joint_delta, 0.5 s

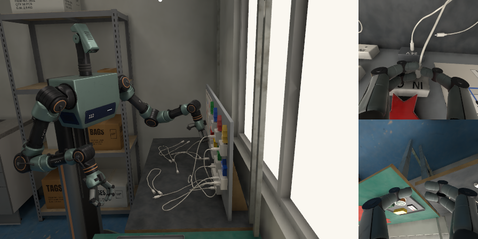R joints -30 13 138 8 -85 -80, 334 -261 93, 38 0 -93, 0 100 0, 22, tips 0 -20 130, 12 19 130, -12 19 131. L joints 17 34 97 27 -98 -62, 536 442 160, 26 12 -96, -43 90 0, 4, tips 0 13 131, 12 -6 131, -12 -11 132. Torso joints 762. Base. Camera 1076 -1013 740, -43 86 -27, 90 43 -3

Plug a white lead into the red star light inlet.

R497503502502502503501t500500500i500500500m500500500 L491505513506500507496t500478483i500516489m500519488 B500500500
